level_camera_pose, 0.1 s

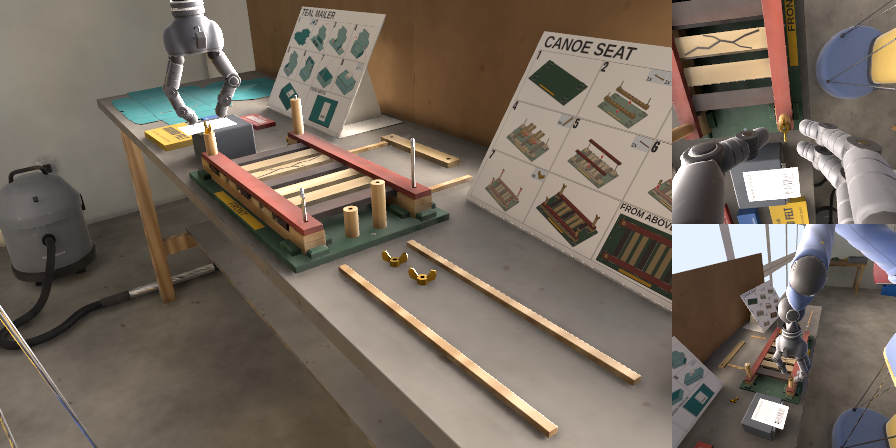R -282 277 1140, 0 100 0, -94 0 -35, 37, tips 0 -30 176, 15 29 178, -15 29 178. Base. Camera 1244, -3 43 90, 100 8 0
R430569535500600500406500465037t500500500i500500500m500500500 B500500500

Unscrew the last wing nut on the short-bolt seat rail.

R430570535500600500406500467034t500502500i500497500m500497500
